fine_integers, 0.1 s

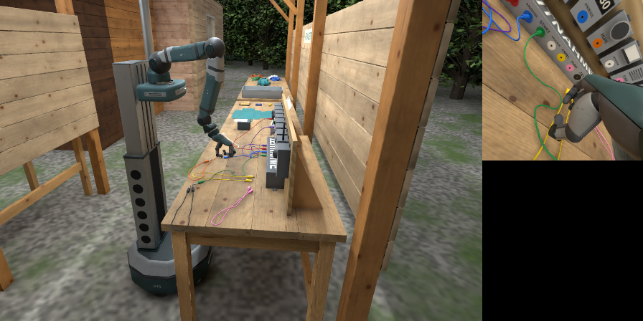R 414 -123 919, -1 -18 -98, 99 -12 2, 15, tips 17 25 107, 17 68 108, 7 43 74. Base. Camera 622 -1512 1509, -8 92 -39, 100 9 1
41420,-12323,91857,22559,19878,-1824,1528,1743,2529,10659,1714,6780,10762,650,4333,7444,0,0,0

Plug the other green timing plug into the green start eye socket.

40996,-13011,91567,21405,21242,-3422,1101,1743,2929,10509,1764,6430,10612,650,4317,7418,7,0,-3
